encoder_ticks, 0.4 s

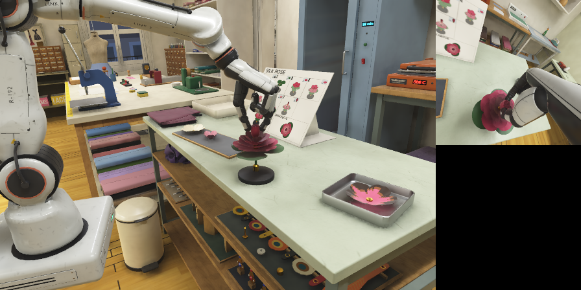R joints -9 0 104 -29 51 19, 629 71 166, -4 5 -100, 97 -24 -5, 9, tips 22 46 176, 22 88 178, 10 64 89, -14 61 80, -31 59 72. Torso joints 405. Base. Camera 364 -680 398, 19 92 -34, 97 -22 -6
1948,2052,3235,1715,2627,2260,9,22,46,176,22,88,178,10,64,89,-14,61,80,-31,59,72,405,0,0,2048

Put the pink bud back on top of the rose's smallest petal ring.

1850,2146,3125,1402,2951,2693,0,23,55,174,23,81,176,10,65,89,-15,61,80,-30,59,73,405,0,0,2048
